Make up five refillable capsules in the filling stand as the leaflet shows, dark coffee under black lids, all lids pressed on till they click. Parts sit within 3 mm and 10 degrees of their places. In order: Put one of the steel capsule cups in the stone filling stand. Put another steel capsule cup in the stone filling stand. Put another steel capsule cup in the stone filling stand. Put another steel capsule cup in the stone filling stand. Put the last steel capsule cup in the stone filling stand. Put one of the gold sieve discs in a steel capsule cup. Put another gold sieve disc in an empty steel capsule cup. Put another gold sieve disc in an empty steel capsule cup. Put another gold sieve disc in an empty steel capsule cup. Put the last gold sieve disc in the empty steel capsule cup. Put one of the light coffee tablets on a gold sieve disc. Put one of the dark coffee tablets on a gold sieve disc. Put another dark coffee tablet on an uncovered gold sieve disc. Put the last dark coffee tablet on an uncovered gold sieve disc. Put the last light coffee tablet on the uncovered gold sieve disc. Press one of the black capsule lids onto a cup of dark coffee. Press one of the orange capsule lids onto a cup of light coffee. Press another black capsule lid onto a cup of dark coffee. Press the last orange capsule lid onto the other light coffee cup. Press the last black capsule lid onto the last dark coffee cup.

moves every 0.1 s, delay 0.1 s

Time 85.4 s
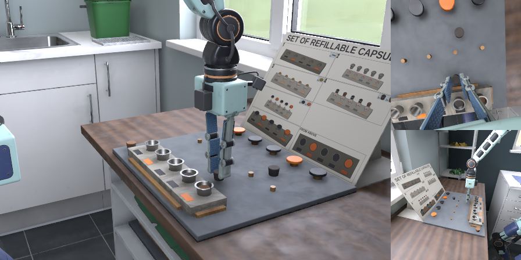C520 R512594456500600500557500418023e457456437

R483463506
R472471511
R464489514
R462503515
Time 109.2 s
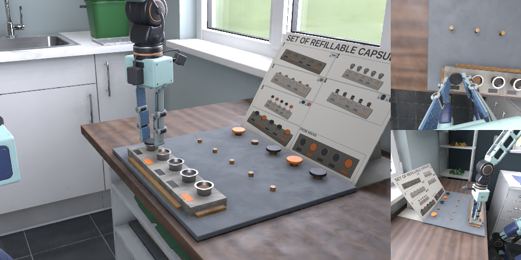C520 R474590489500600500576500435034e439448451

R500489500
R500492500
hold
hold
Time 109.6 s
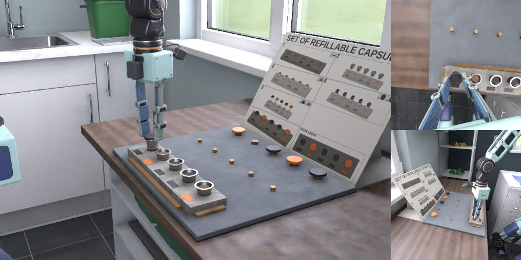C520 R474587489500600500576500435034e437447449

R500504500
R500508500
R500508500
R500505500
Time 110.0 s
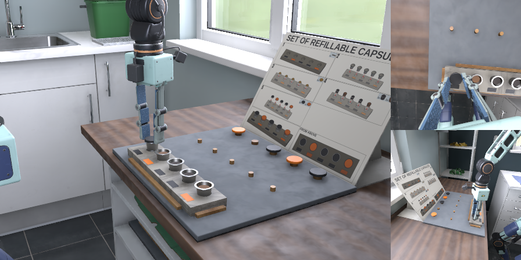C520 R474589489500600500576500436034e438448450

hold
R500500500500500500515
hold
hold
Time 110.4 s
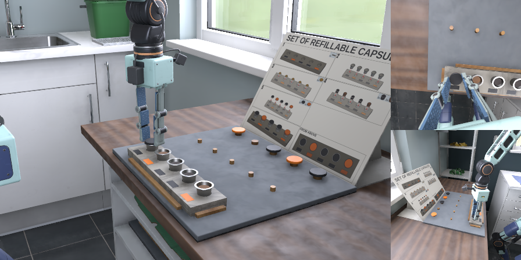C520 R474590489500600500576500436038e439448451

hold
hold
hold
R500494500
R503487502
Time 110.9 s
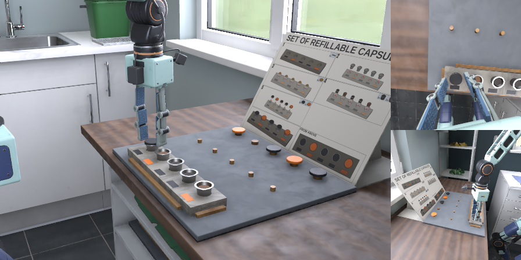C520 R474590489500600500576500435049e438448450

R517483511500500500503
R531484521
R541490528
R544496529
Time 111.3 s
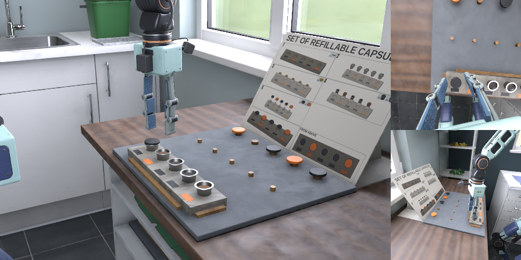C520 R481583494500600500576500436052e439448450

R545499529
R544500529
R543500529
R544500530
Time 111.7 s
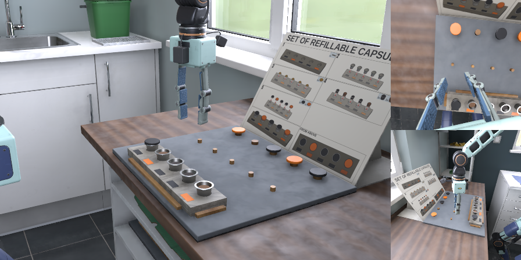C520 R500582507499600499576500435052e450459458

R544501530
R543504529
R539513526
R532522522
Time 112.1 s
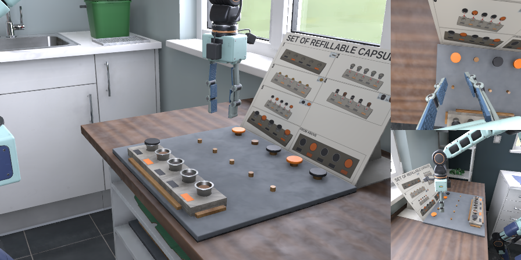C520 R519583519499600499576500435052e461475466

R520523514
R508519506
R502509502
hold
